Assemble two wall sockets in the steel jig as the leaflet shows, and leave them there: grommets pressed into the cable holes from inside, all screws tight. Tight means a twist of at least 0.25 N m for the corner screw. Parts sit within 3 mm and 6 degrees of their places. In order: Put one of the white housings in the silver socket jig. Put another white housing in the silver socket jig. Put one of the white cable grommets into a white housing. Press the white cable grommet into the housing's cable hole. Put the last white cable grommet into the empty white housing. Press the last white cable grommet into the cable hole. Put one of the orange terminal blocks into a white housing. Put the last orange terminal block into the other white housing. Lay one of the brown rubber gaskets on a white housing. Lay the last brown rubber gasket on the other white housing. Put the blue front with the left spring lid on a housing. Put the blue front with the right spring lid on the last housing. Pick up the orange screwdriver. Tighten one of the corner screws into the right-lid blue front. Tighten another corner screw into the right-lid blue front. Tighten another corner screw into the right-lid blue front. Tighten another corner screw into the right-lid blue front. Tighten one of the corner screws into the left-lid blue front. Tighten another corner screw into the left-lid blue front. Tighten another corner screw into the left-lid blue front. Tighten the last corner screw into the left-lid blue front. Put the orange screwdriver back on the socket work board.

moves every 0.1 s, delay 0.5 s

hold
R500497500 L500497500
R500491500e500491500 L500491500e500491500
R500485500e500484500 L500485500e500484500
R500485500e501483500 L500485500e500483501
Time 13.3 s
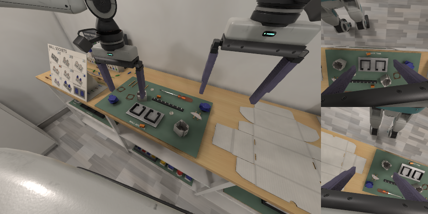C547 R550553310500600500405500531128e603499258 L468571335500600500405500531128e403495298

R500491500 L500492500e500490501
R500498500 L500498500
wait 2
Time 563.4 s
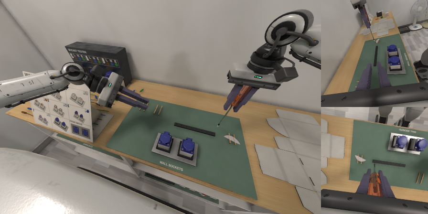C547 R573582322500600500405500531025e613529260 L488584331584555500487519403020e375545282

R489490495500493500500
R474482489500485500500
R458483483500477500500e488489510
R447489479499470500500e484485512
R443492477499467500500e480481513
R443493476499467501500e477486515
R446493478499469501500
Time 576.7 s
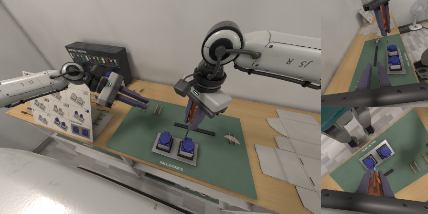C547 R529584305500600500445500584025e597522272 L488584331584555500487519403020e375545282

R500501500500444500500
R500504500500466500500
R500507500500492499500
R501507500500523499500e501497499
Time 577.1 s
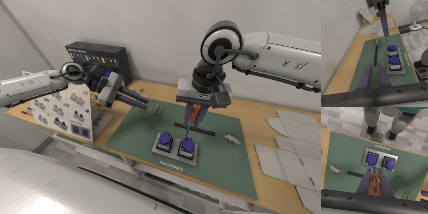C547 R529584305500600500400500509025e597525273 L488584331584555500487519403020e375545282

R501507501499547500500
R501508501499559500500
R501508501499562499500
R501508500499562499500
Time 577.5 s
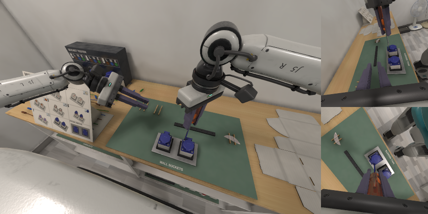C547 R529584305500600500414500448025e596527273 L488584331584555500487519403020e375545282

R501508500499561499500
R501508500500561499500
R501508500500562499500e502495498
R501508500500562499500e501493498
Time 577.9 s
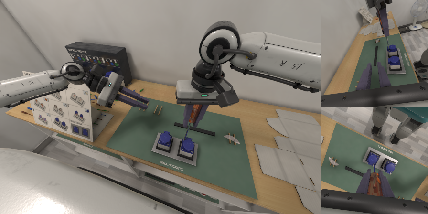C547 R529584306500600500401500513025e596525273 L488584331584555500487519403020e375545282

R501508500500562499500e501494498
R501508500500562499500e501494498
R501508500500562499500
R501508500500561499500
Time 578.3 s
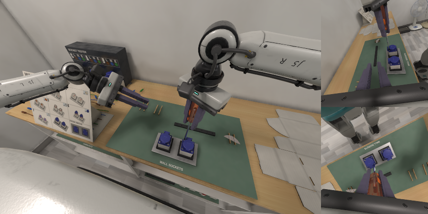C547 R529584306501600499448501586025e596523273 L488584331584555500487519403020e375545282

R500508500500561499500
R500508500501562499500
R500508500501562499500
R501508500500562499500
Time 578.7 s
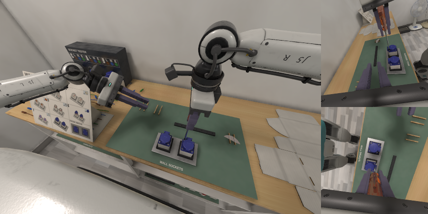C547 R529584306501600499535501594025e596519272 L488584331584555500487519403020e375545282

R501508500500562499500e498490498
R501508500500562499500e497489498
R500508501500562499500e496490498
R500508501500562498500
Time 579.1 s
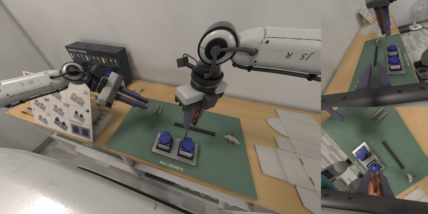C547 R529584305501600499595500531025e595516272 L488584331584555500487519403020e375545282

R501508500500557499500
R501508500500536499500
R501508500500515499500
hold
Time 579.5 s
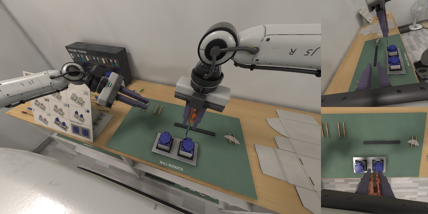C547 R529585305500600499583499444025e594511271 L488584331584555500487519403020e375545282

hold
R502504499500501500500
R502500499501497500500
R502500499501476500500
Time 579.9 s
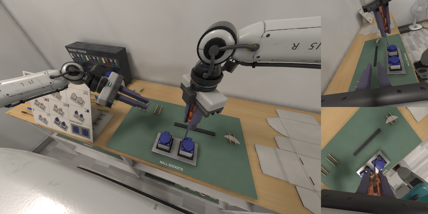C547 R528584306501600499533499406025e593507269 L488584331584555500487519403020e375545282

R501500499500454500500
R501500499500443500500
R501500500500441500500
R500500500500441500500
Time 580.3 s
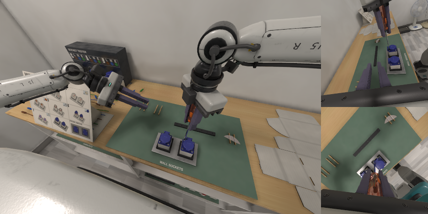C547 R529584305500600499533499406025e593506269 L488584331584555500487519403020e375545282

R500500500500441500500
R500500500500440500500e503507501
R500500500500440500500
R500500500500441500500
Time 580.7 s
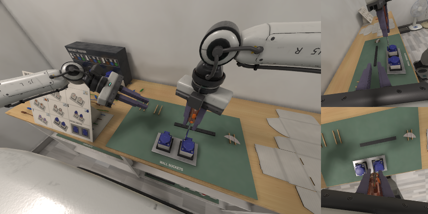C547 R529584305500600500585500448025e595510269 L488584331584555500487519403020e375545282

R501500500500441500500
R500500501500441501500
R500500501500440500500
R500500500500440500500
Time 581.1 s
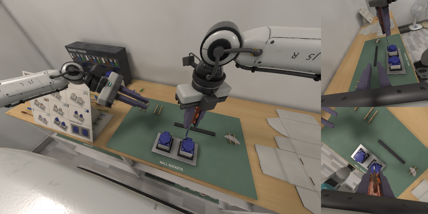C547 R529584305500600500594500535025e596515270 L488584331584555500487519403020e375545282

R500500500500441500500e500505501
R500500500500441500500
R500500501500441500500
R500500501500440500500
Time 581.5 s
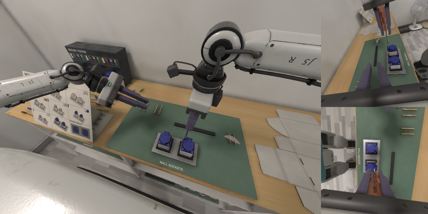C547 R529584305500600500532500595025e597519271 L488584331584555500487519403020e375545282

R499500500500440500500
R499500500500441500500
R500500500500441499500e500504501
R500500500500440500500
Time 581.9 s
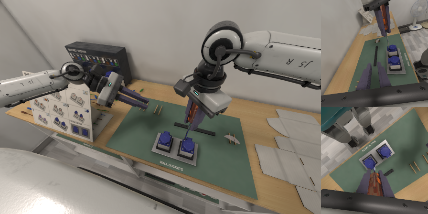C547 R529584305500600500445500584025e597522272 L488584331584555500487519403020e375545282

R499500499500444500500
R500504500500466500500
R500507500500492500500
R501507500500523499500
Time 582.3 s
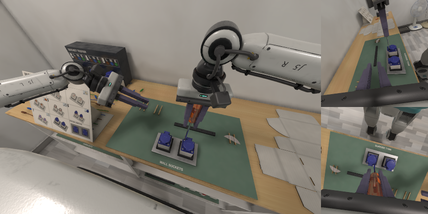C547 R529584305500600500400500510025e597526273 L488584331584555500487519403020e375545282

R501507500500548499500
R501508501499559499500e501497499
R501508501499561499500e499496500
R501508501499561499500e500494499
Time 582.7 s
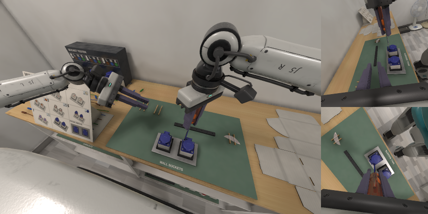C547 R529585305500600500414500448025e596528273 L488584331584555500487519403020e375545282

R501508501499562499500e501497499
R501508500500562499500e501497499
R501508500500562499500
R501508500500562499500
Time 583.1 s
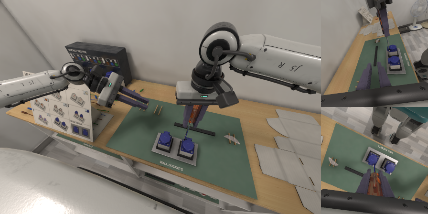C547 R529585306500600499401500513025e596526274 L488584331584555500487519403020e375545282

R501508500500562499500
R501508500500562499500
R501508500500562499500
R501508500500561499500
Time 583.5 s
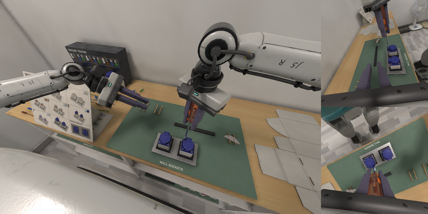C547 R529585306501600499448501586025e596524273 L488584331584555500487519403020e375545282

R501508500500561499500e500493498
R501508500501562499500e500490497
R500508500501562499500
R500508500500562499500
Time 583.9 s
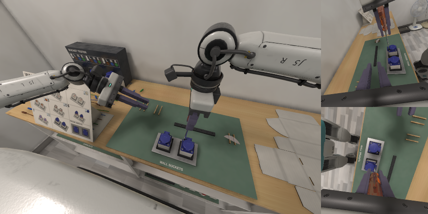C547 R529585306501600499535501594025e596521273 L488584331584555500487519403020e375545282

R501508501500562499500
R501508501501562499500
R501508500501562499500
R501508501500562499500
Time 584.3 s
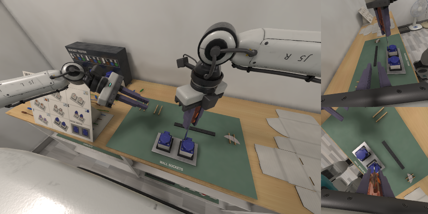C547 R529585305501600499595500531025e595517272 L488584331584555500487519403020e375545282

R501508501500557499500e497488497
R501508501500537499500e498492498
hold
hold
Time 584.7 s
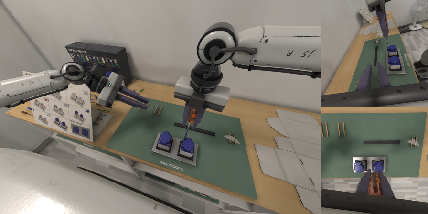C547 R529585305501600499583499445025e594513271 L488584331584555500487519403020e375545282

hold
R501504499501502500500
R502501498501498500500
R502500499501477500500
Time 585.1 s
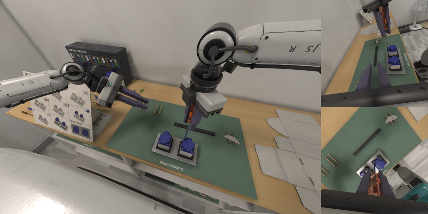C547 R528585306501600499533499406025e593508270 L488584331584555500487519403020e375545282

R501500500500454500500
R500500500500443500500
R500500500500441500500
R501500499500440500500
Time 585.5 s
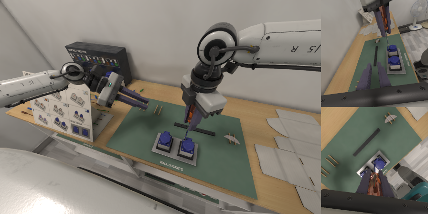C547 R529585305500600499533499406025e594508270 L488584331584555500487519403020e375545282

R501500500500440501500
R501500500500441501500
R500500500500441500500e501506501
R500500500501440500500
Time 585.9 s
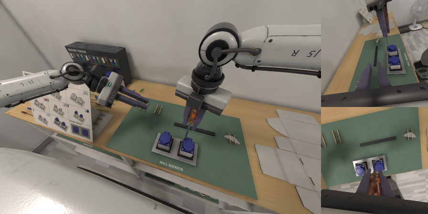C547 R529585305500600500585500448025e595512270 L488584331584555500487519403020e375545282

R500500501501440500500
R501500501500441500500
R500500501500441500500
R500500500500441500500
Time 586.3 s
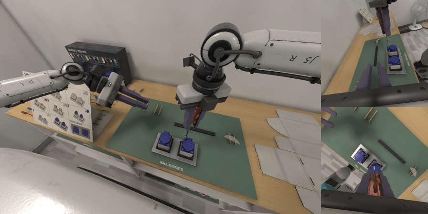C547 R529585305500600500594501534025e596517271 L488584331584555500487519403020e375545282

R500500500500440500500
R500500500500440500500e500504501
R500500500500441500500
R499500500500441500500
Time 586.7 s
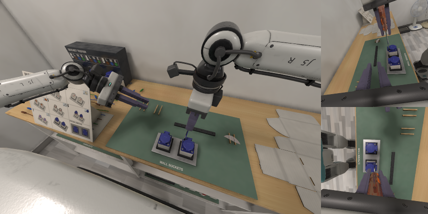C547 R529585305500600500532500595025e597520271 L488584331584555500487519403020e375545282

R499500501500440500500
R500500501500440499500
R500500500500441500500
R499500499500441500500
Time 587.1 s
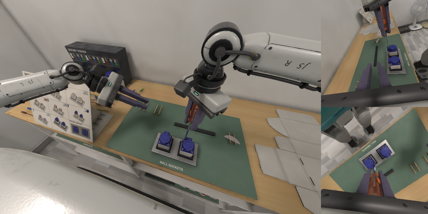C547 R529585305500600500445500584025e597523272 L488584331584555500487519403020e375545282

R500500500500445500500
R500504500500465499500
R500507500500491499500
R500507500500523499500e502499499
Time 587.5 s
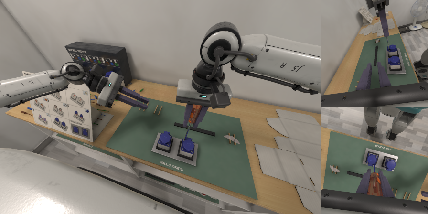C547 R529585305500600500400500509025e596526273 L488584331584555500487519403020e375545282

R501508500500548500500e503497498
R501508501500559500500e501497499
R501508501499561499500e501497499
R501508501499562499500
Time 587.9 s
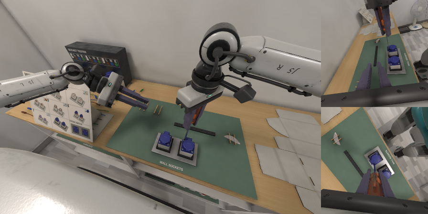C547 R529585305500600500415500448025e596529274 L488584331584555500487519403020e375545282

R501508500500562499500
R501508500500562499500
R501508500500562499500
R501508500500562499500
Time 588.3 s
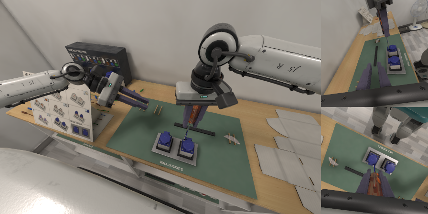C547 R529585306500600499401500513025e596527274 L488584331584555500487519403020e375545282

R501508500500561499500
R501508500500561499500
R501508500501562499500
R501508500501562499500e502492497
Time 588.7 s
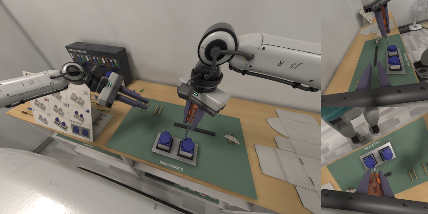C547 R529585306501600499449501586025e596524274 L488584331584555500487519403020e375545282

R501508500500562499500
R501508500500562499500
R501508500501562499500
R501508500501562499500
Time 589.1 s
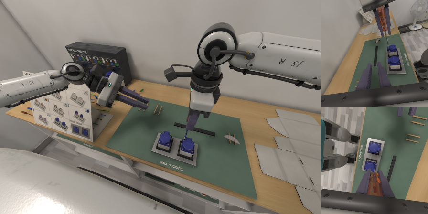C547 R529585306501600499535501594025e596522273 L488584331584555500487519403020e375545282

R500508500500562499500
R500508501500561499500
R501508501500561499500e498490498
R501508501500562499500
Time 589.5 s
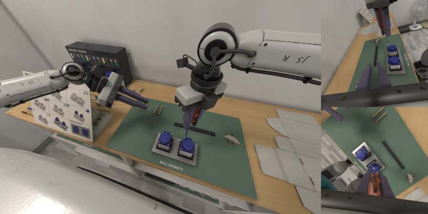C547 R529585305501600499595500531025e595518272 L488584331584555500487519403020e375545282

R501508500500558499500
R501508500500537499500
hold
hold
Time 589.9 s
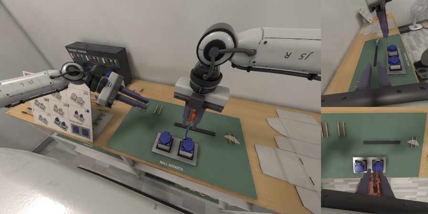C547 R528585305501600499583499445025e595515272 L488584331584555500487519403020e375545282

R501508500500502500500
hold
hold
R501504500
